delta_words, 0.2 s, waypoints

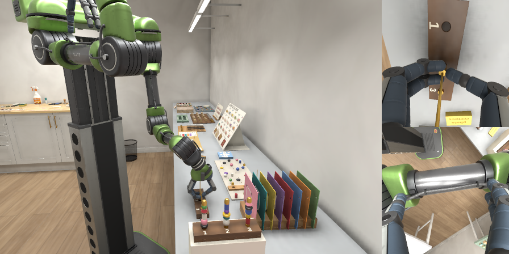R -338 -123 736, 0 100 0, 79 0 -61, 126, tips 0 -75 146, 12 74 147, -12 74 147. L 36 541 808, -2 100 0, 100 2 8, 0, tips 0 9 129, 12 -8 131, -12 -8 131. Base. Camera 1437, 0 27 96, 100 1 0

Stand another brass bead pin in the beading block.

R right 0 L down 5 tipaway 0 close 1t500497499i500502499m500502499 B500501500
